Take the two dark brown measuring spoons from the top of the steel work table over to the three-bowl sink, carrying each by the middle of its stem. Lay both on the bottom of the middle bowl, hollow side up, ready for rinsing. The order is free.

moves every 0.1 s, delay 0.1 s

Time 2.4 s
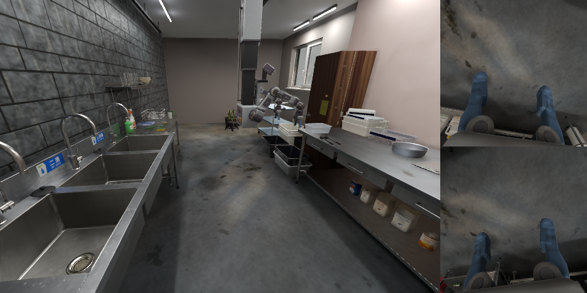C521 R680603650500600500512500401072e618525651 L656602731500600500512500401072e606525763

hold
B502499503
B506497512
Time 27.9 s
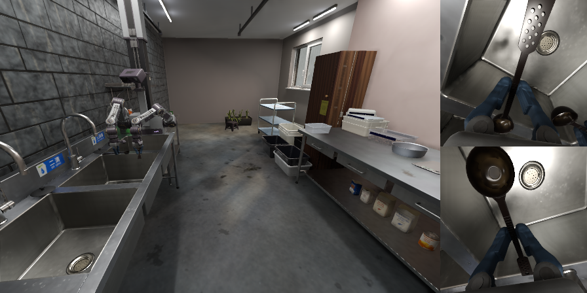C521 R293637567500600500504500400007e288543617 L336638570500600500409500459007e368557617

R500527500e500528501 L500527500e500527501
R500523500e499526503 L500523500e500526502
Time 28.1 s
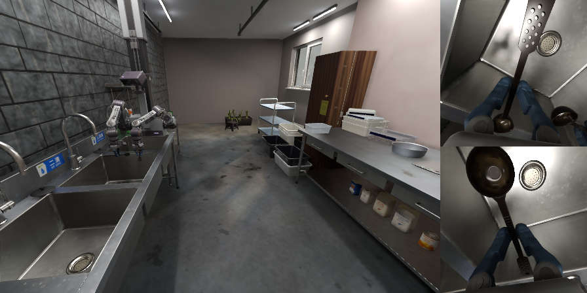C521 R293642567500600500504500400007e288547617 L336642570500600500409500459007e368561617

R500516500e499520504 L500516500e500520503
L500508500
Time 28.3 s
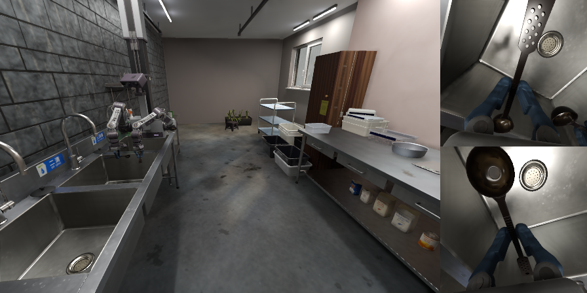C521 R293646567500600500504500400007e288553618 L336646570500600500409500459007e368567618

R500503500
hold
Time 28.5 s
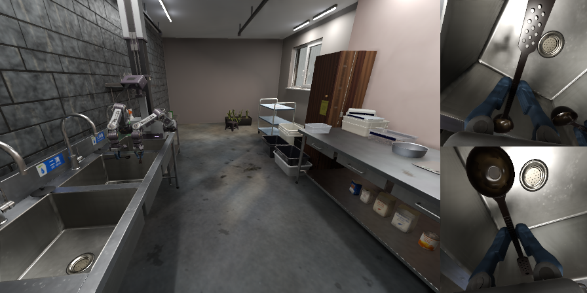C521 R293647567500600500504500400007e288554618 L336647570500600500409499459007e368568618

hold
hold
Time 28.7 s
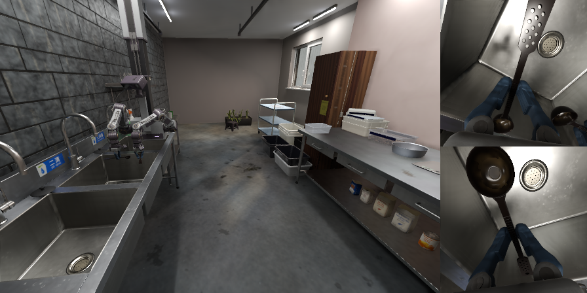C521 R293647567500600500504500400007e288554618 L336647570500600499409499459007e368568618

R500508501 L500508501
R500518501 L499518502
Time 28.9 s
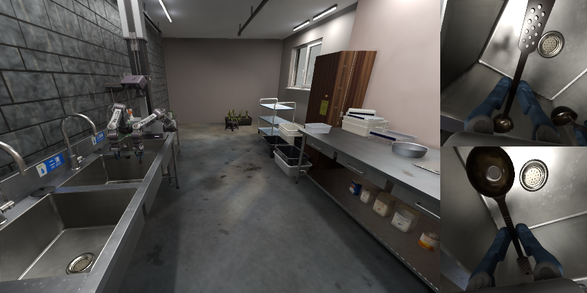C521 R293647567500600500504500400007e288554618 L336647570500600499409499459007e368568618

R499534502e498513482 L499534503500499500500
R499548502500499500500e499520474 L498548504
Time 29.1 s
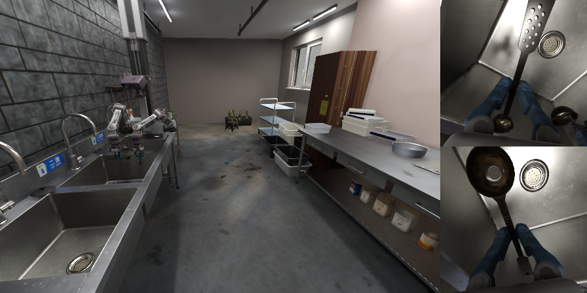C521 R293651567500600500504500400007e288556616 L336651570500600500409500459007e368570617

R498560503 L498559504
R498566503 L498566505500499500500
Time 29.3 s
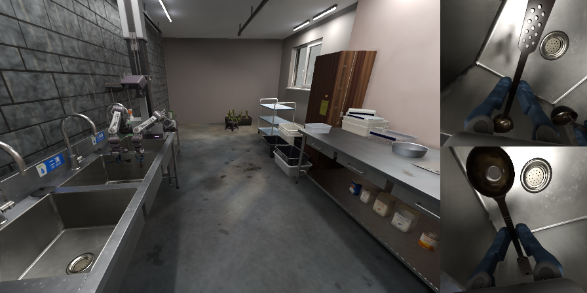C521 R293659568500600500505500400007e288560611 L336660571500600500409500458007e368574614

R498569504500499500500 L498569505500499500500
R499571503 L498570505
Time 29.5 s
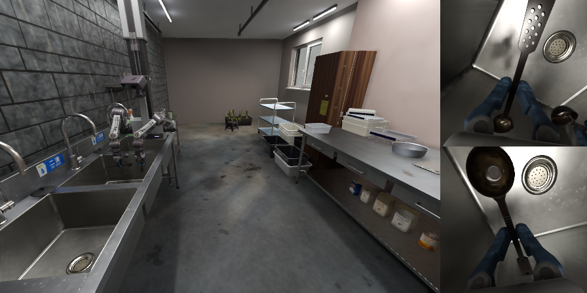C521 R293667568500600501505501400007e288562609 L335667571500600500409500458007e368577612

R498571503499499500500 L498570504500499500500
R499571502499499500500 L499571503500499500500
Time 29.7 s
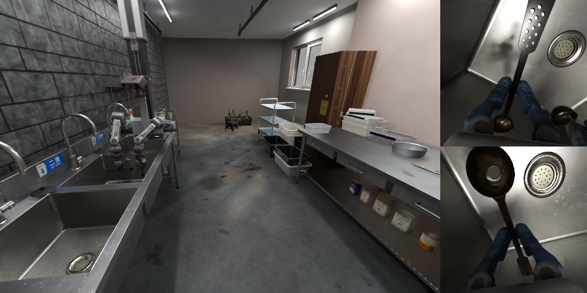C521 R293681568500600501506501400007e290573601 L335681572500600500410500457007e366588609

R499571502 L499571502499498500500
R500571501499499500500 L500571502
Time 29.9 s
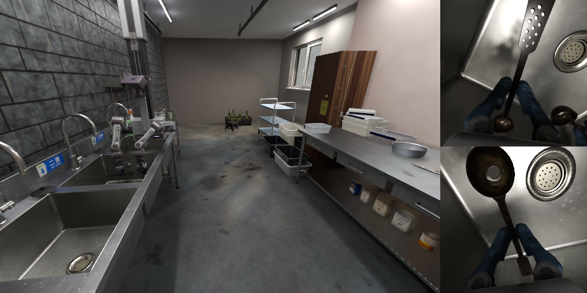C521 R293692569500600501506501400007e290582596 L335692572500600501410500457007e364596607

R500568501499499500500 L500567502
R500562501 L500561501500499500500
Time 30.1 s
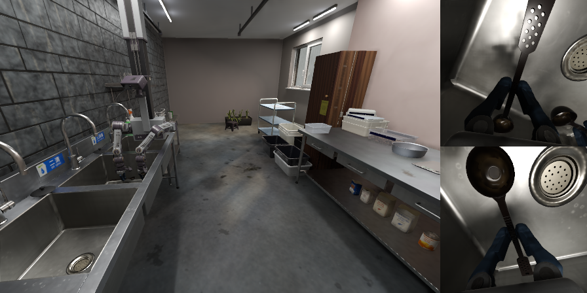C521 R293702569500600501507501400007e291591593 L335703573500600500410500456007e362605607

R500550501499499500500 L500549500
R499538500 L500537500
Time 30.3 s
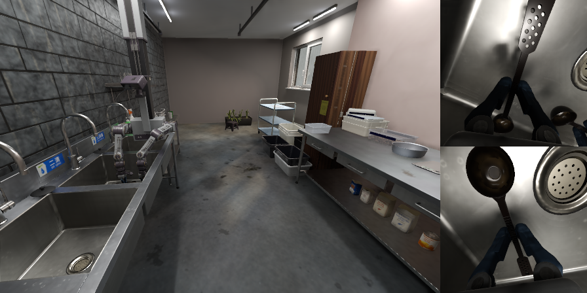C521 R293711569500600501507501400007e291599592 L335711573500600501411501455007e360613607

R499527500 L500527500
R500520499500499500523 L500520500499500500523
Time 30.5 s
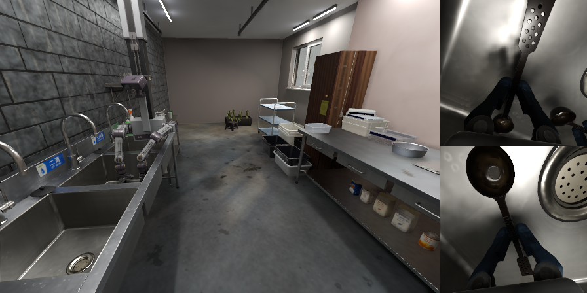C521 R292716569500600500507500400007e290604591 L335716573500600501411500455007e359618608

R500512500 L499513500
R499507500500500500500
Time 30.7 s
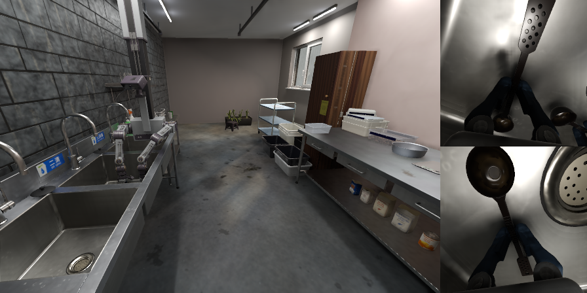C521 R292718569500600500508500400007e290605591 L335718573500600501411500455010e359619609

hold
hold
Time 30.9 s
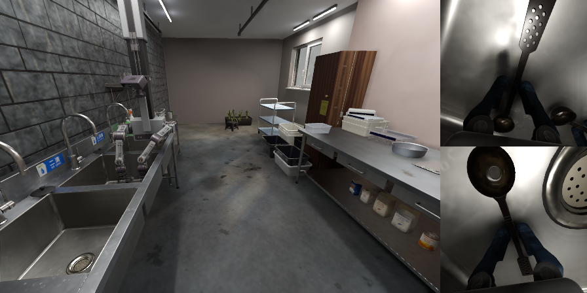C521 R292719570500600501508501400016e290606591 L336719574501600500411501455023e359620609

hold
hold
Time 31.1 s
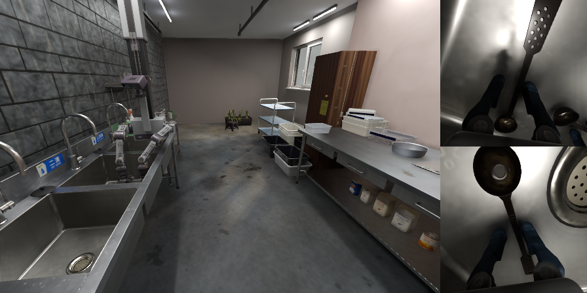C521 R292719571500600501508501400025e290606591 L336719574501600500411501455026e359620609

hold
hold
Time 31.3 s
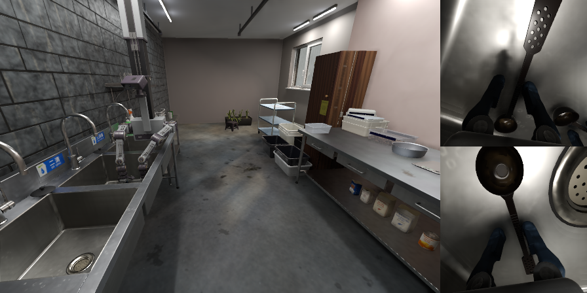C521 R292719571500600501508501400025e290606591 L336719574501600500411501455026e359620609

hold
R499495487 L491496496500500501500
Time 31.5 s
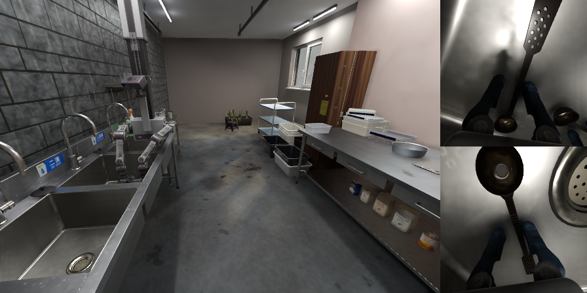C521 R292719571500600501508501400025e290606591 L336719574501600500411501455026e359620609

R499486483498500500500 L489487495
R499470483 L488470494
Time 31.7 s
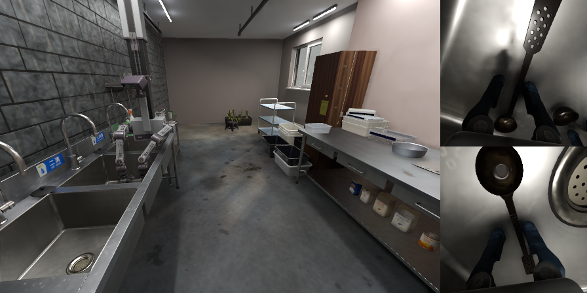C521 R293718570500600500508500400029e290606591 L335718574500600500411500455030e359620609

R499453493499500500540 L496453497500500501540
R501442500500499500540 L501442501500500500540
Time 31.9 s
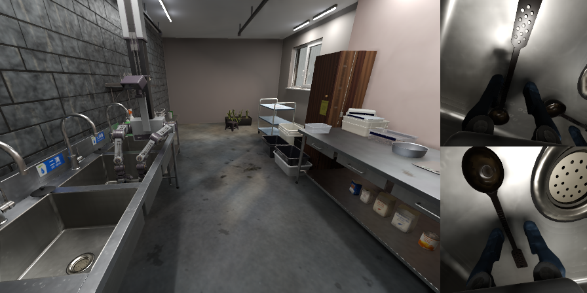C521 R292714566500600499507499400030e290604591 L333714572500600500411500455030e358618608

R501435501500499500540 L501435501500500500540e518443495
R500431500500500500537 L500431499500500500538e515443500
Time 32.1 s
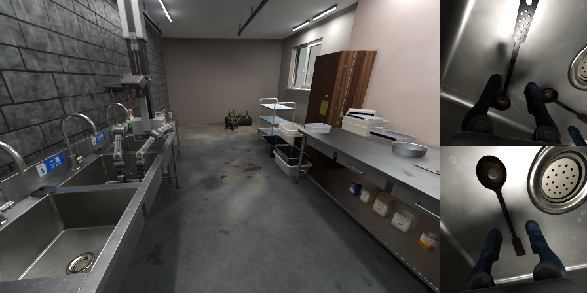C521 R292702567500600499508499400043e291591593 L334702572500600499411499455042e362605607

R499430501 L499429500e515445504
R500430502501500500500 L500429501
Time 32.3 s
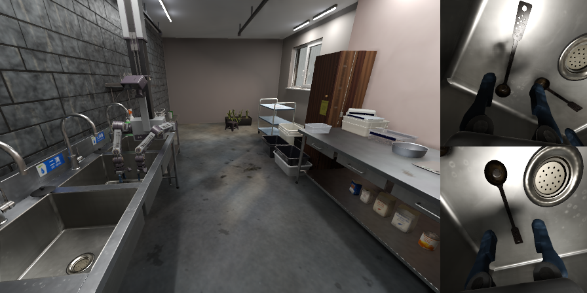C521 R292694566500600498508498400056e291586595 L333694572499600499411499455055e363601607

R500430503 L501429501
R500431501 L501431501
